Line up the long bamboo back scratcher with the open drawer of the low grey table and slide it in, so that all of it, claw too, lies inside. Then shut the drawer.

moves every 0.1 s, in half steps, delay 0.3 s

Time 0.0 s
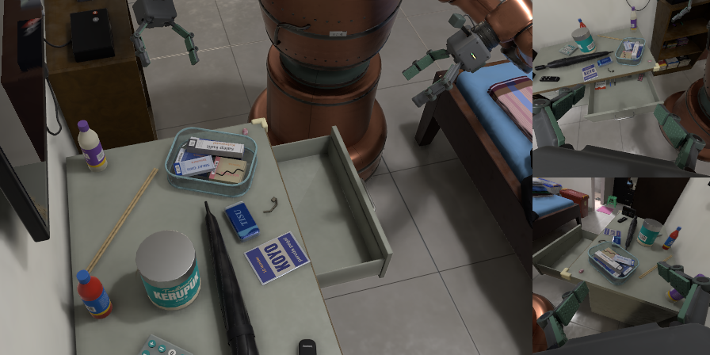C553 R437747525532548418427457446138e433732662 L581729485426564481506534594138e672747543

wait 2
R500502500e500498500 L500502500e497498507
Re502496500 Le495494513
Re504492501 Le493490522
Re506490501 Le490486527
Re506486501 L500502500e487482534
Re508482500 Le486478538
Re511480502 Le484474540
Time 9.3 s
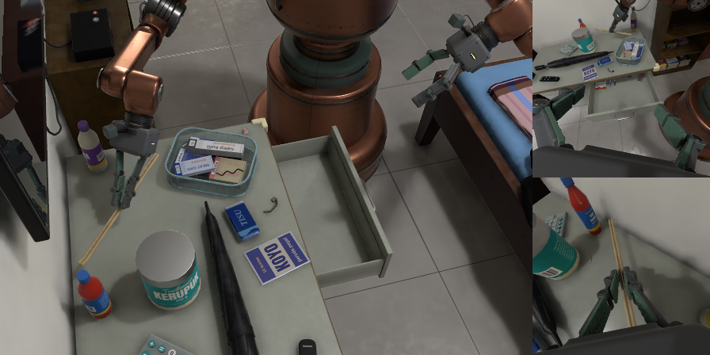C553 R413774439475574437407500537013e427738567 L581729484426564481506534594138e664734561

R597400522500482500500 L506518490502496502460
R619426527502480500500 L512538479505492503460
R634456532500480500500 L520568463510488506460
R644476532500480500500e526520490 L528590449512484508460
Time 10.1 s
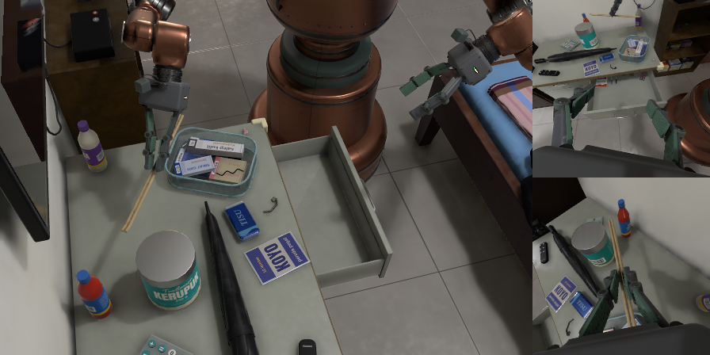C553 R439746445484573434403499523013e422732564 L583737480425563480500530595105e662736564

R649498535500480500500 L539624436514478509460e458530497
R649498533500480498500e526502470 L536626439514478509460e456530493
R649498535500480498500e520494463 L531628444514476507460e453530492
R647500535500480500500e508478451 L526630449514476507460e455528490
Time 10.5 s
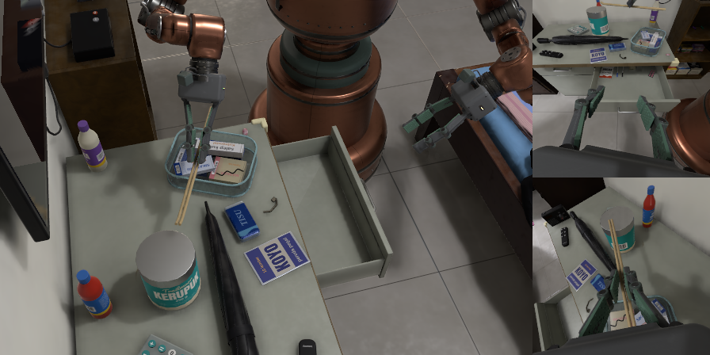C553 R462746450491574433401499513013e428736562 L589755470424561477488523597068e657741566

R647500535502480500500e517480445 L522636460514476507460e453528492
R647500535502480500500e517472437 L518638469514476507467e451528492
R647502535502480498500e521468430 L510642481514478507500e448528495
R647504535502480498500e524464425 L504642489514478507500e446528496
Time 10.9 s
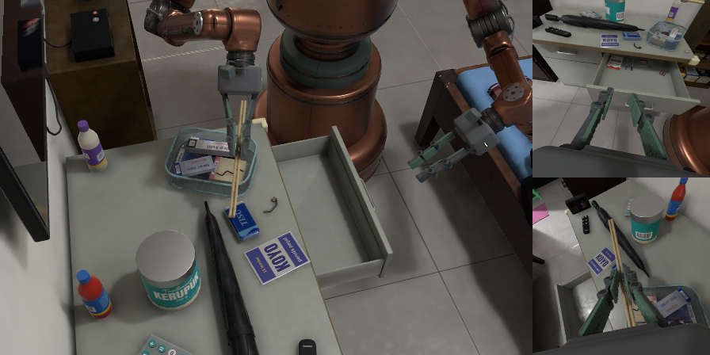C553 R486745455498573432400499502013e432736556 L594775460424559473476514596032e650745565

R643516534502480498500e529462426 L492640492511480506500e444526490
R638532533502478500500e540478440 L480634492509484504500e443524484
R626558532500478500500e546502469 L463612490507490503500e446522477
R611584529500480500500e545520492 L450588486
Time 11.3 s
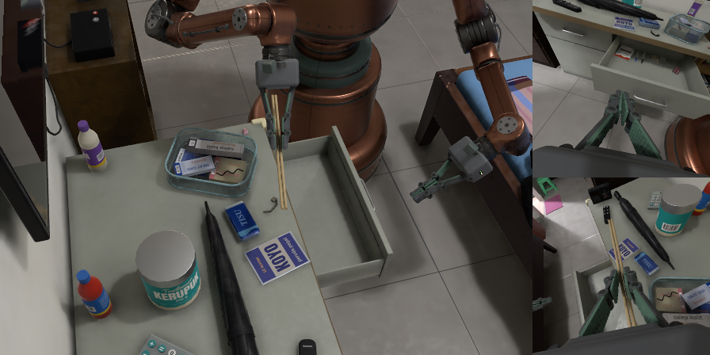C553 R509746460505574432400499492013e436732546 L597797456424557468465505593000e642750563

R587608522500482498500e520508496 L446556487
R563626515500484498500e495478479 L452530488
R537638510e477438450 L470514492
R518646506e478402417
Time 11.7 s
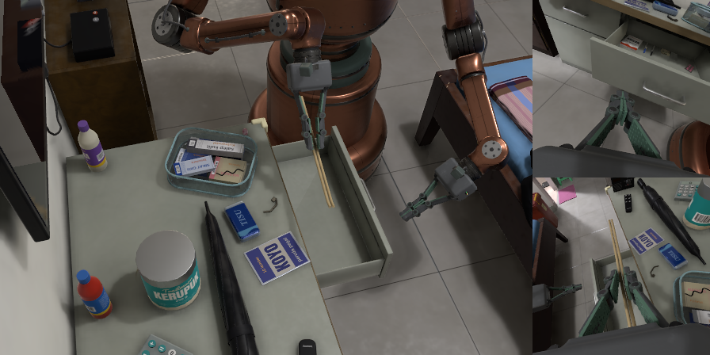C553 R529753465512574434402499481013e442730539 L592816455425556466458500591000e633753560

R503648503e500368387
R498648500e542344364
R492646500e597330354
R489644498504500501500e658334361
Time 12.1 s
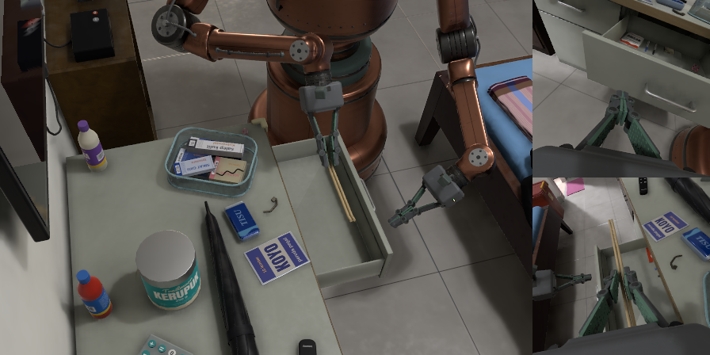C553 R538773467517573434403499475013e442724533 L586820453425557466458500591000e629754558

R485642499e709358388
R483640496e736402429
R482626494e721452470
R488608492e682494501
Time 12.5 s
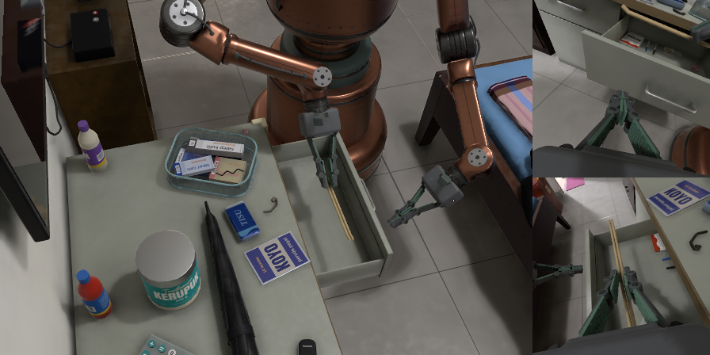C553 R539796468518573434403501474013e453701512 L586820453425557466458500591000e629755558

R493582495e628514515
R498558498e584522518
R500534502e548516514
hold
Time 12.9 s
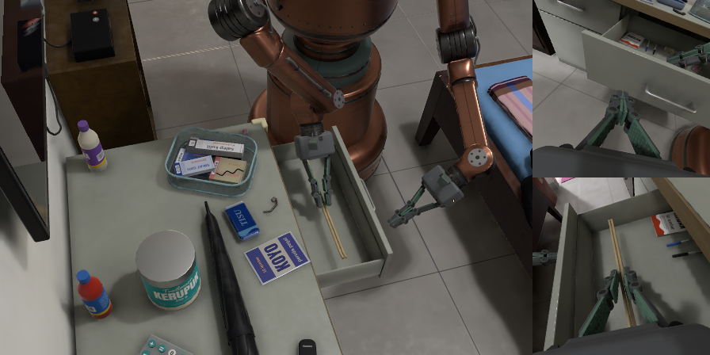C553 R537817467518573435404500474013e486690504 L586820453425557466458500591000e629755558

L498498500
R498502502
L498498500
hold
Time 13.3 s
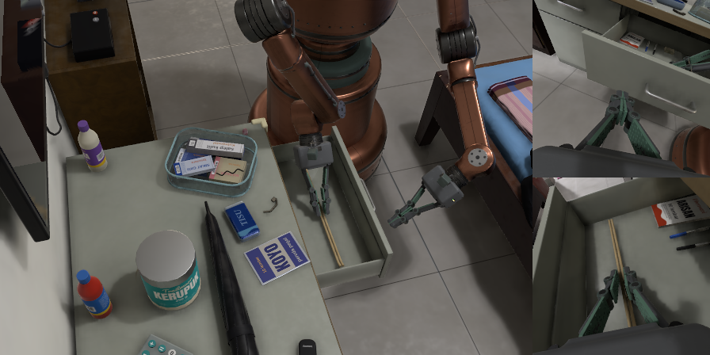C553 R537825467517574435403500474013e497693506 L586820453425557466458500591000e629754558

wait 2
R500504500e509502502 L500500500
R500508500e517504504
R500512500e524508507
R500514500498500500500e520510508
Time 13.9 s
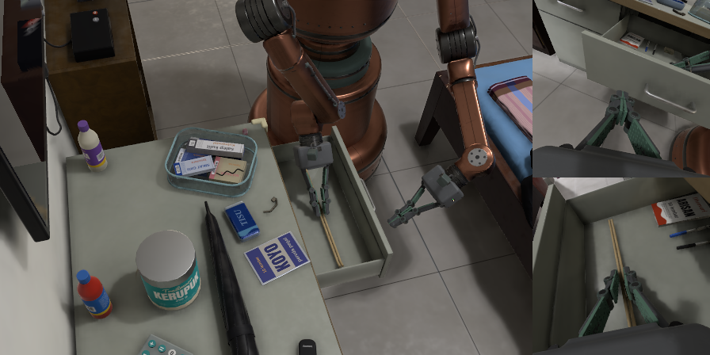C553 R537825467517574435403500474013e497693506 L586820453425557466458500591000e629754558

R500514500e516512509
R500516502e514512509
R500500500e498500498
Re493498497
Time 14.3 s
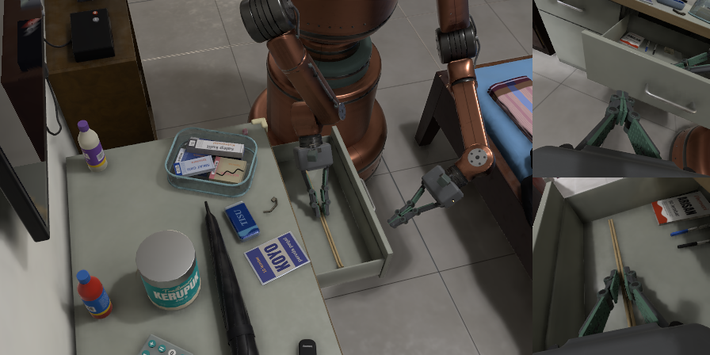C553 R537827467517574435403500474013e499694507 L586820453425557466458500591000e629754558

R500500500502500500500
hold
hold
hold
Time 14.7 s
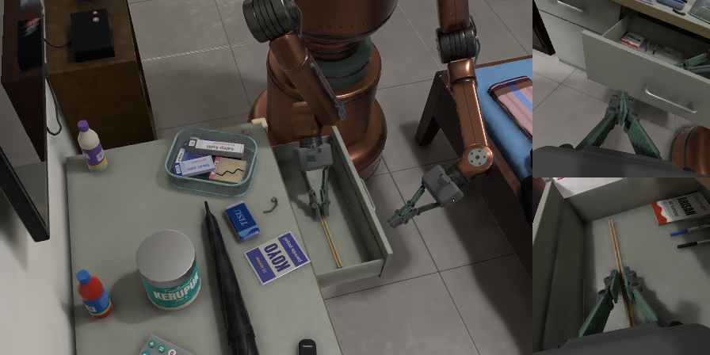C553 R537827467517573434403500474013e500694507 L586820453425557466458500591000e629755558

R500500502500500500522
hold
hold
hold
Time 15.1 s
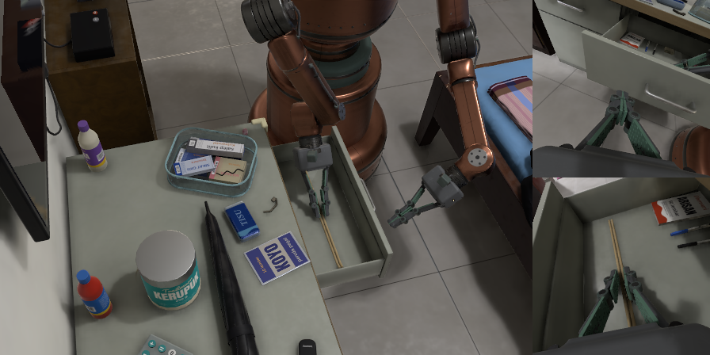C553 R537827467517573434403500474013e500694507 L586820453425557466458500591000e629755558

hold
hold
hold
hold
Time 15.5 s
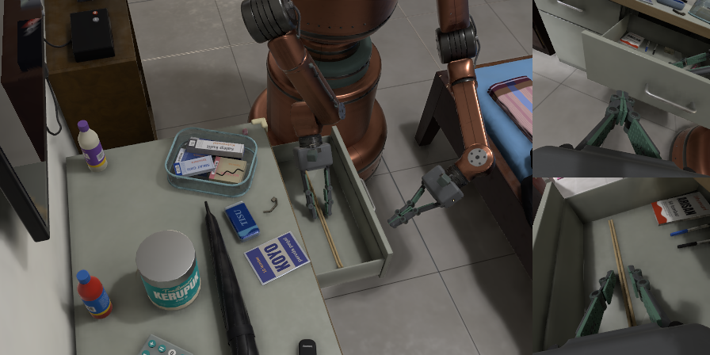C553 R537827467517573434403500474034e500694507 L586820453425557466458500591000e629755558

R500476500e479482490
R498448502e454464479
R500406498e440430468
R500378498e449400464 L496498499
R502358498e466376467 L478500495
R502350498e479362472 L457500489
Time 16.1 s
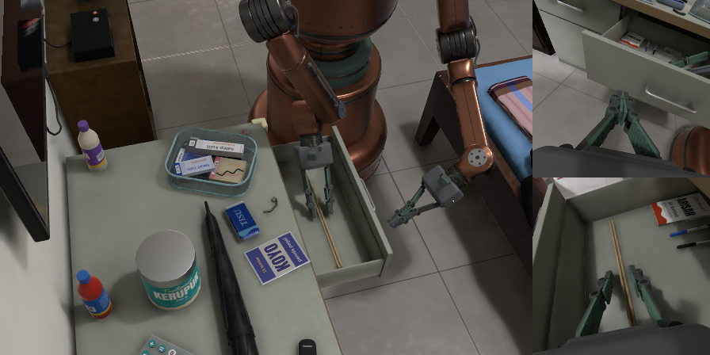C553 R537825467517573434403500474035e498693506 L586820453425557466458500591000e629754558

R500346500e487358480 L440500487
R498344498e487352488 L433500484500500498500
R494346499e485350497 L426500481500502498500
R487348497e479352505 L419498477500504500500
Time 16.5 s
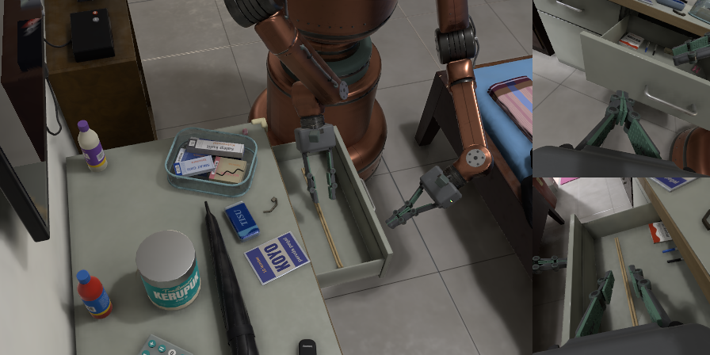C553 R537805467517574434403500474035e491676501 L584820452425557466458500591000e628755557

R478362493e476364511 L402498475500506502500
R469382490e469380515 L373500464499508504500
R463412488e467408515 L347500458499510504500
R461438490e466434514 L343500456497512505500
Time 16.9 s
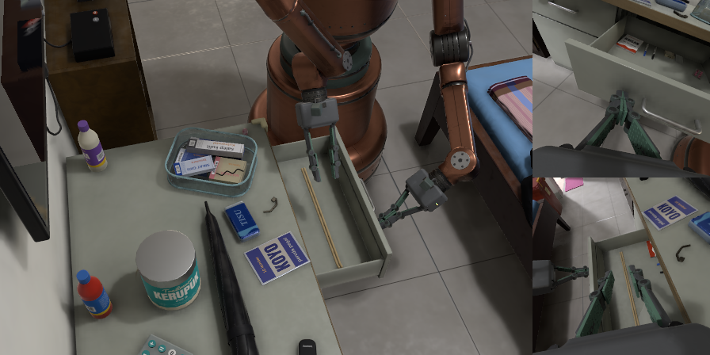C553 R536781467517573434403500474035e488653499 L575820450426558466458500591000e624755555

R472464494 L343500457497512503500
L345500458497510503500
L345500458498510502500
L350500459499510504500
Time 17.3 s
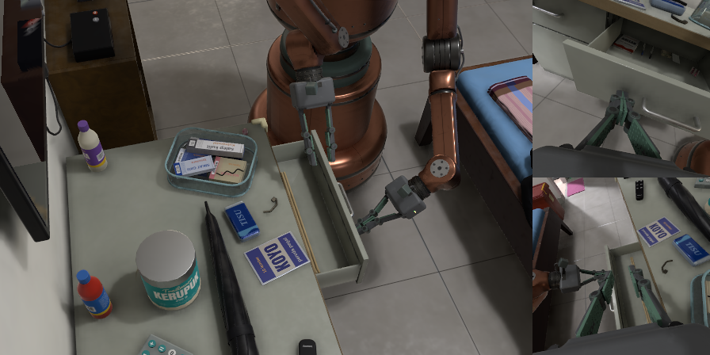C553 R532765465517573434403500474035e483637502 L557820445423556470463499593000e616756547

L348500460499510504500e409478420
L350500459497510505500
L354500461
L365500464498506502500
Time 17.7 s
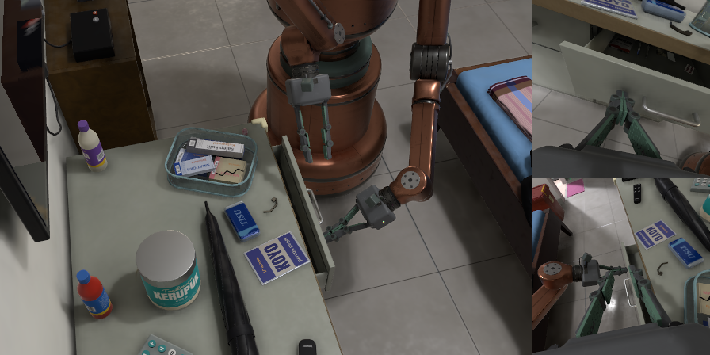C553 R530762465517573434403500474035e482634502 L536820439421555474469500595000e606754536

L389498471
L413498478
L441498484
hold
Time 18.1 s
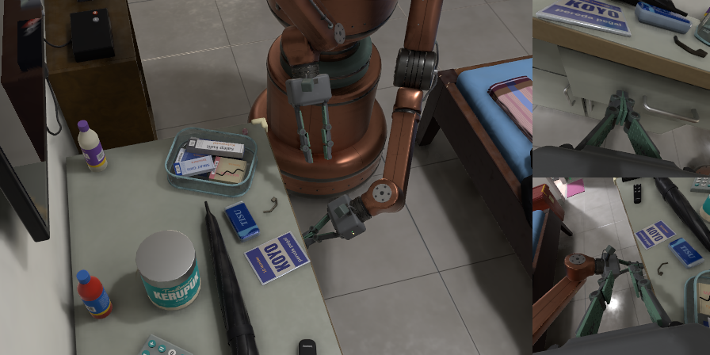C553 R530762465517573434403500474035e482634502 L516821434418553478474499596000e593749524

hold
hold
hold
L480498494
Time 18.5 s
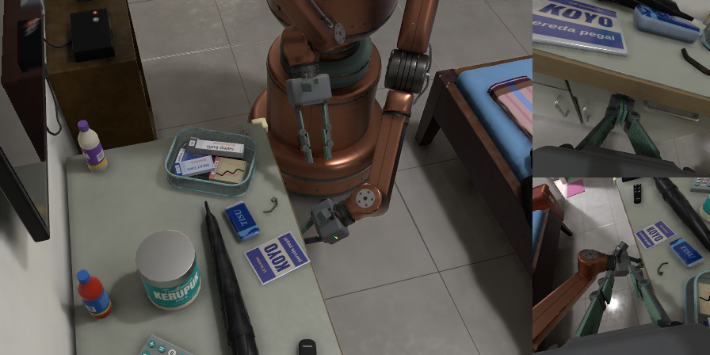C553 R530762465517573434403500474035e482634502 L508821431418553479474499597000e587746519

L476498493498500500500
L470498492496498501500
L468498493
L465498491
L467498491
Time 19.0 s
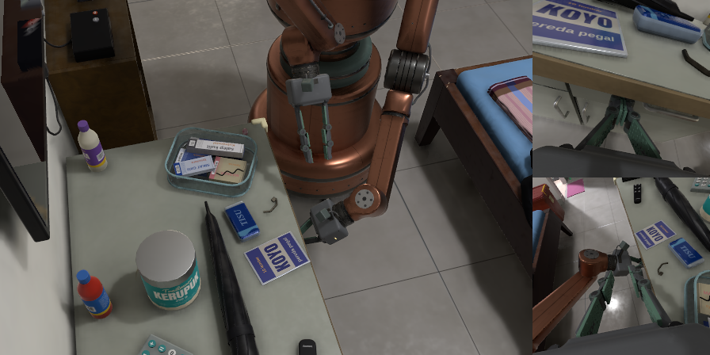C553 R530762465517573434403500474035e482634502 L507821431418553479475499597000e587746518

L467498491
L467496491
L500500500500500500500
hold
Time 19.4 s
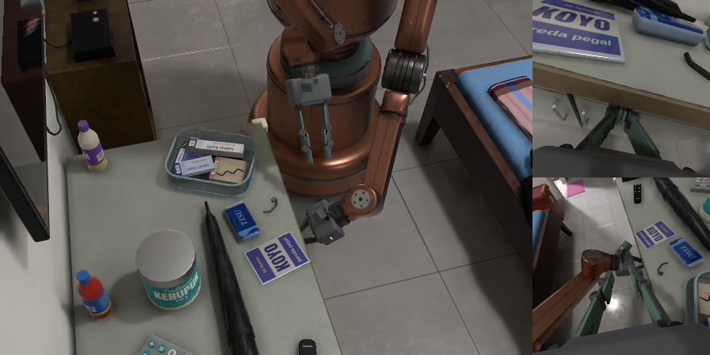C553 R530762465517573434403500474035e482634502 L505821431418553478474500597000e585745518

hold
hold
L496498501
L498498500
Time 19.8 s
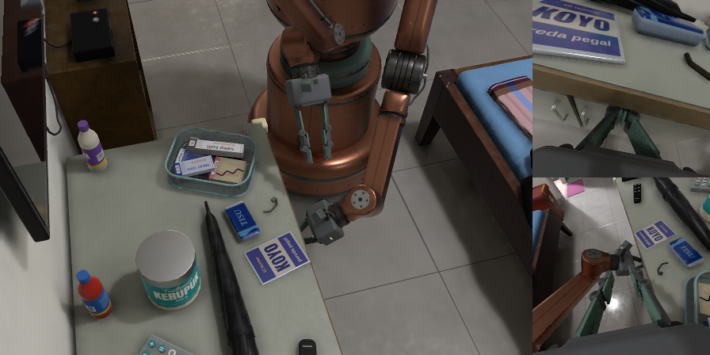C553 R529763465517573434403500475035e482634502 L505821431418553478474500597000e585745517

L502498502
L520494506
L544490513498500500540
L574488518498500500540
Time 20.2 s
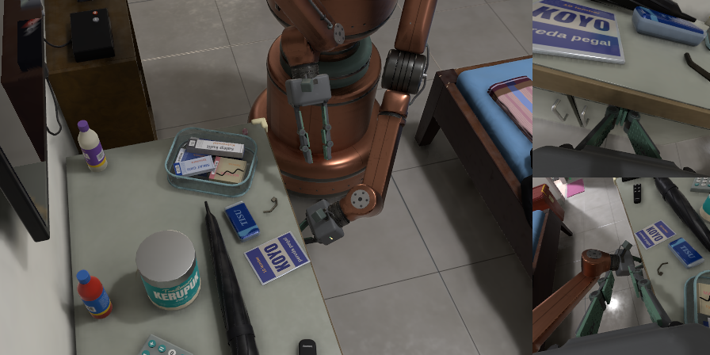C553 R530763465517573434403500474035e482634502 L505821431418553478474500597000e585745518

R498500500 L590486525500500500540
L592486527500500500540
L586486526500500500540
L570488521500502502538
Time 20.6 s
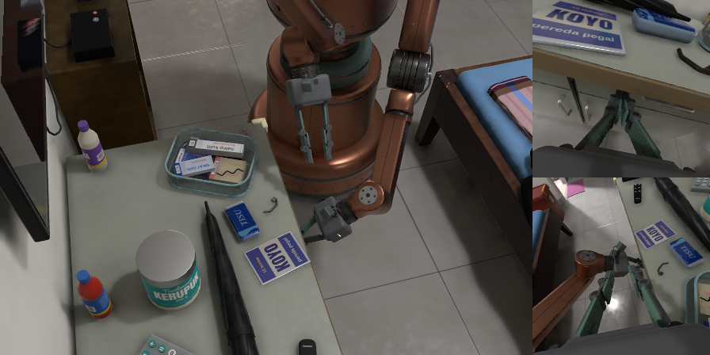C553 R530763465517573434403500474035e482634502 L511819432418553477474501596005e590748521

L552490515
L533494509e516506515
L515496505500500500500e504504509
hold
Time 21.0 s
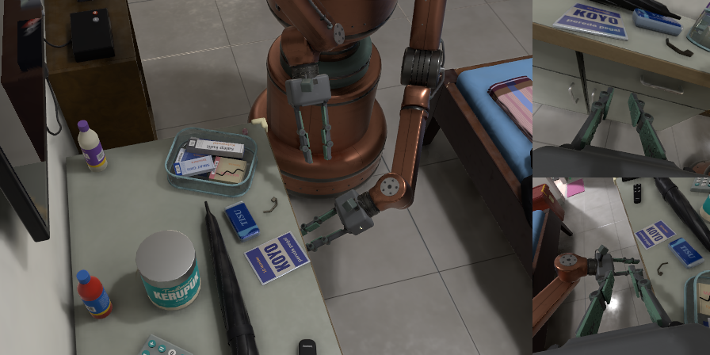C553 R530763465517573434403500474035e482634502 L525817436418553477474501596039e600752529

hold
hold
hold
L500500500
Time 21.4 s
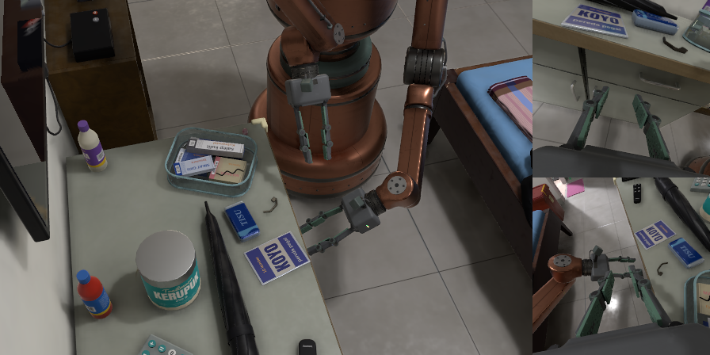C553 R529763465517573434403500474035e482634502 L527816437418553478474501597055e602753531

hold
hold
hold
hold
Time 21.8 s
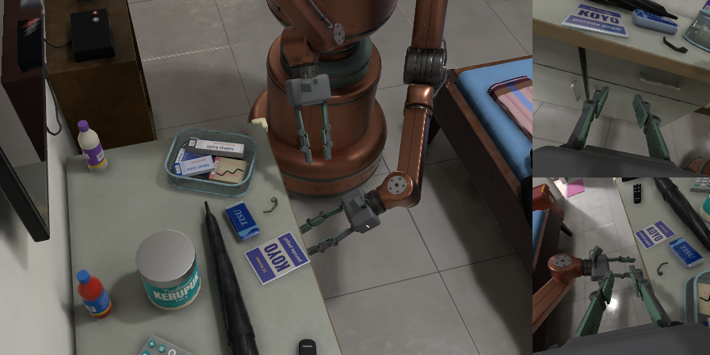C553 R530763465517573434403500474035e482634502 L527817437418553478474501597055e602753531

hold
hold
hold
hold
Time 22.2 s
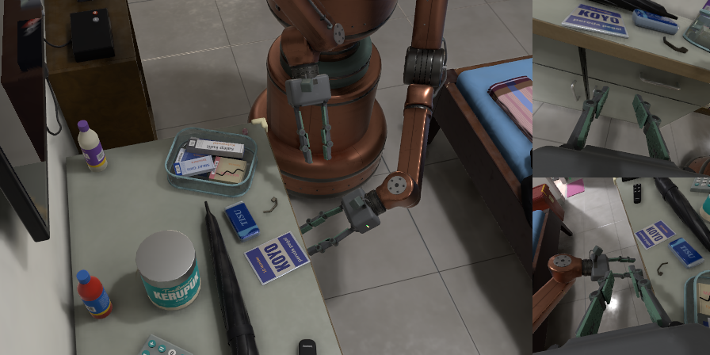C553 R530763465517573434403500474035e482634502 L527817437418553478474501597055e602753531

done
